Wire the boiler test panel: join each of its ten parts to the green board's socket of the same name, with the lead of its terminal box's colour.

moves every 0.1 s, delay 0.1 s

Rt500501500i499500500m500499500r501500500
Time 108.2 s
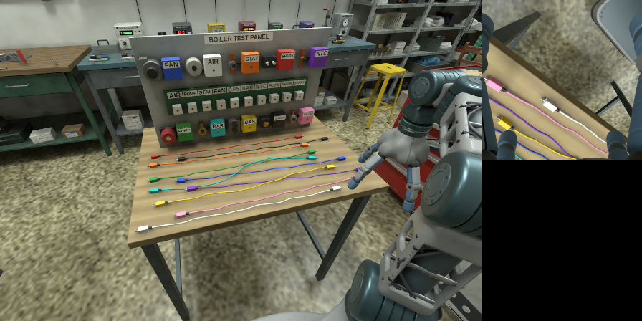C540 R601609360500600500402500480161t500407658i593500658m500593658r407500658e576553295 E489540

Rt500510501i498500500m500498500r502500500
Rt500531506i478500506m500478506r522500506
Rt500535505
Rt500532501i478500505m500478505r522500505
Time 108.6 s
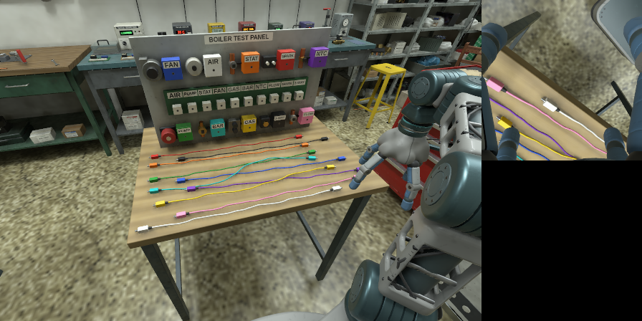C540 R601609360500600500402500481137t500427662i583500661m500583661r417500661e576553295 E489540

Rt500522497i478500503m500484502r516500502
Rt500517495i478500501m500488500r512500500
Rt500511496i478500500m500491500r509500500
Ri478500499m500492499r508500499
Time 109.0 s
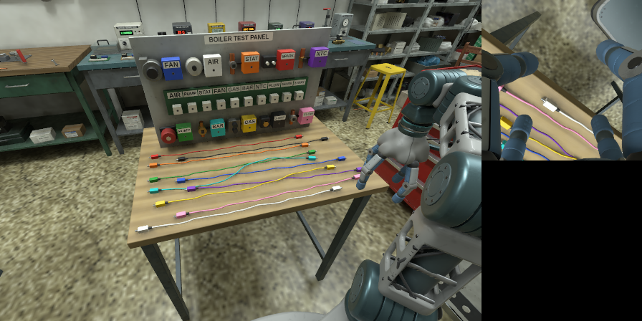C540 R601609360500600500402500480086t500458659i556500665m500563664r437500664e576553295 E489540

Ri478500497m500492499r508500499
Ri479500496m500493499r507500499
Ri479500494m500493498r507500498
Ri480500493m500493498r507500498
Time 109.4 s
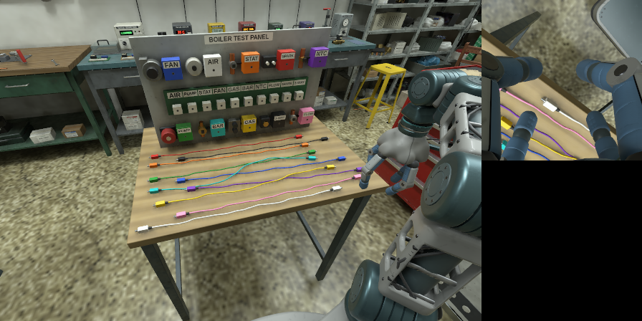C540 R601609360500600500402500480074t500461657i531500662m500554663r446500663e576553295 E489540

Ri480500492m500494498r506500498
Ri481500491m500494498r506500498 B500500499
Ri482500489m500494497r506500497 B500500494
Ri483500488m500494497r506500497 B500500485
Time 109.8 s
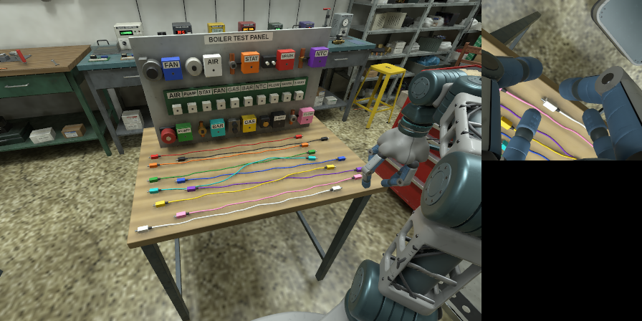C540 R601609360500600500402500480067t500461657i507500652m500547660r453500660e576553295 E489540

Ri484500487 B500500473
Ri485500486 B500500463
R501500499i486500486 B500500454
Ri488500485 B500500447
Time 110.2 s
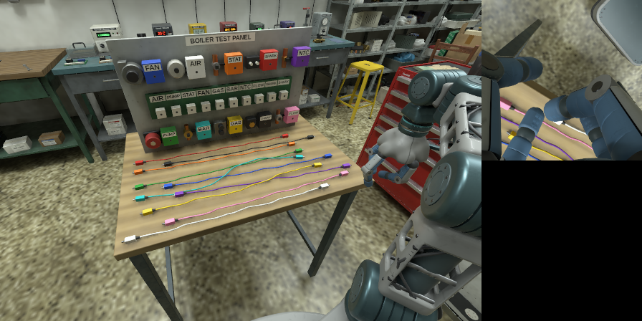C540 R601609360500600500402500480062t500461657i488500637m500541658r459500658e575553296 E489540

Ri491500488 B500500440
Ri495500490 B500500434
Ri497500492 B500500428
R501500500i498500492 B500500424
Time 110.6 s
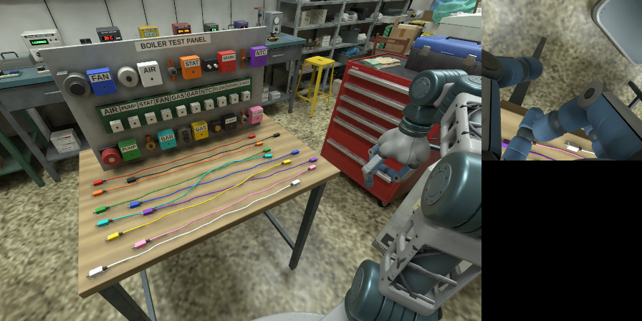C540 R602609360500600500402500480061t500461657i477500622m500541658r459500658e575553296 E489540

Ri499500493 B500500422
Ri499500493 B500500421
Ri499500493 B500500421
Ri500500493 B500500422
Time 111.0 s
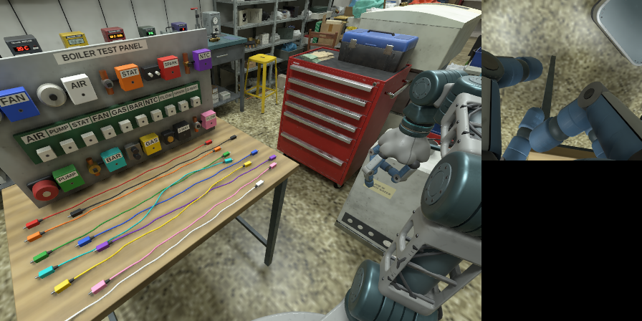C540 R602609360500600500402500480061t500461657i476500614m500541658r459500658e575553296 E489540

Ri500500493 B500500425
Ri500500493 B500500429
Ri500500493 B500500435
Ri501500493 B500500442
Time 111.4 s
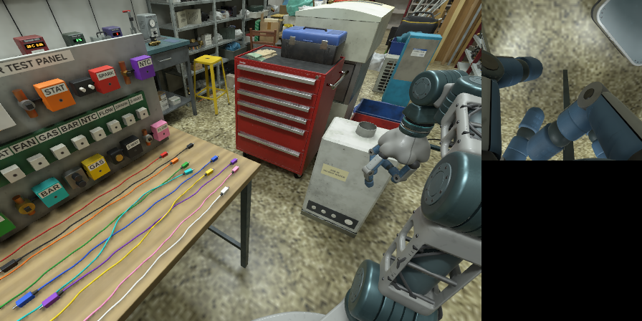C540 R602609360500600500402500481061t500461657i476500605m500541658r459500658e575553296 E489540

R499500500i501500494 B500500450
B500500458
B500500467
B500500476
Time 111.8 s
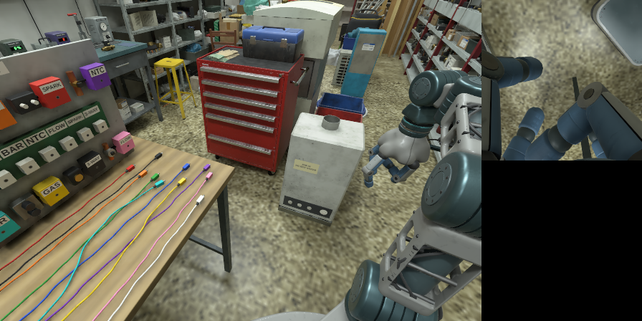C540 R602609360500600500402500481061t500461657i476500599m500541658r459500658e576553296 E489540

R499499501 B500500487
B501500498
B503500510
B506500523
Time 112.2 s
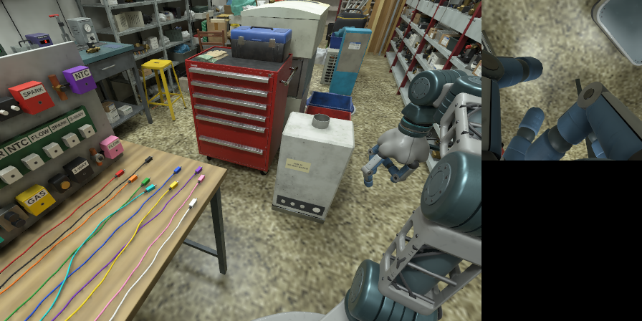C540 R601609360500600500402500480061t500461657i476500598m500541658r459500658e576553295 E489540

R499500501 B509500537
R498500501 B513501548
B516501557
B518501564
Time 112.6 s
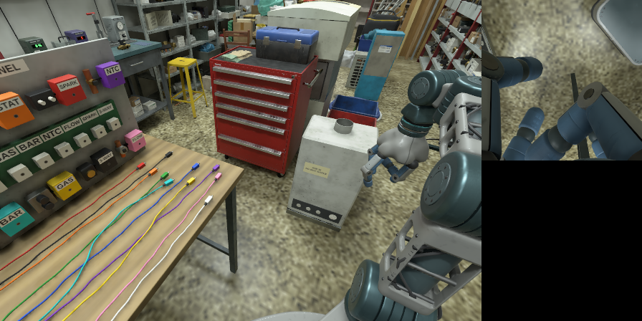C540 R601609360500600500402500481061t500461657i476500598m500541658r459500658e577553294 E489540

B519501569
B521501574
B521502575
R499500501 B521502575
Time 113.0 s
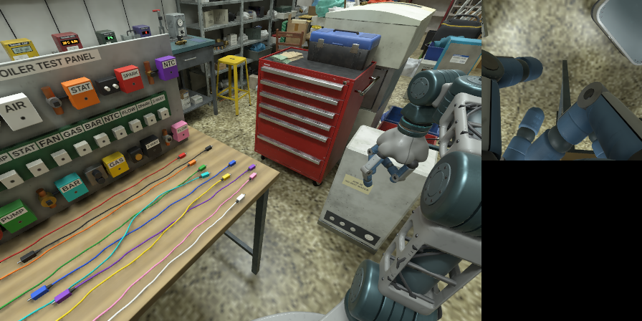C540 R601609360500600500402500480061t500461657i476500598m500541658r459500658e578553293 E489540

B520502571
B519501564
B516501556
R501499499 B513501548
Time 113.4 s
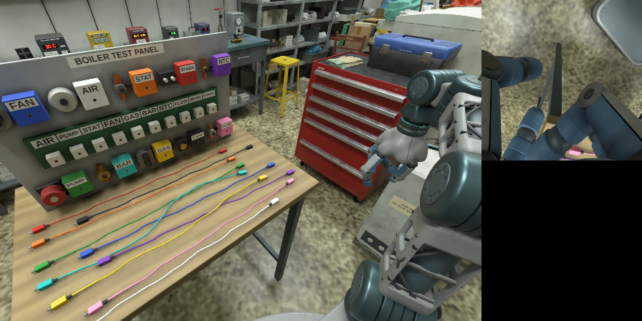C540 R601609360500600500402500480061t500461657i476500598m500541658r459500658e577553294 E489540

B511501538
B508501526
B504500512
R501500498
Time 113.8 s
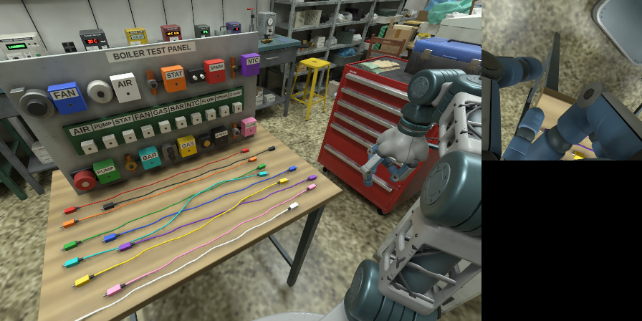C540 R601609360500600500402500480061t500461657i476500598m500541658r459500658e576553295 E489540

hold
hold
hold
Rm500489501
Rm500492502
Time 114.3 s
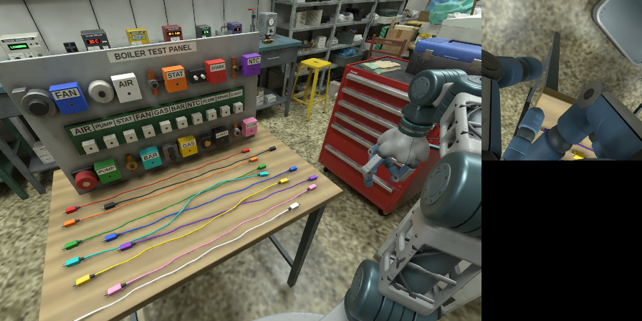C540 R601609360500600500402500480061t500461657i476500598m500541658r459500658e576553295 E489540

Rm500483496
Rm500481493
Rm500481492
Rm500484494
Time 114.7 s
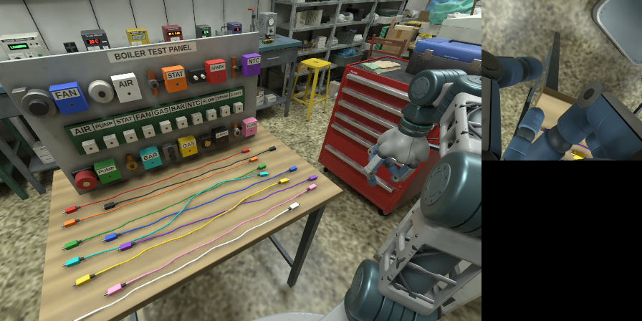C540 R601609360500600500402500480045t500461657i476500598m500525655r459500658e576553295 E489540

Rm500486495
Rm500487495
Rm500487494
Rm500487493
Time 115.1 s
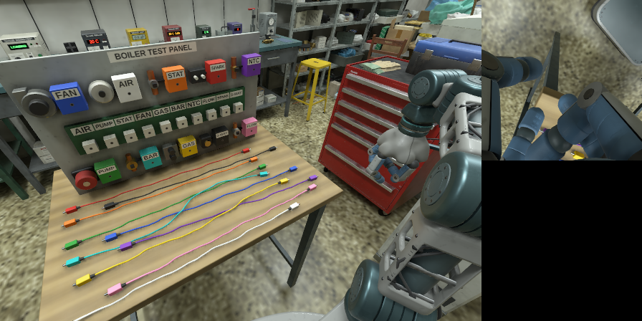C540 R601609360500600500402500480027t500461657i476500598m500507648r459500658e576553295 E489540

Rm500488493
Rm500491495
hold
R500498500
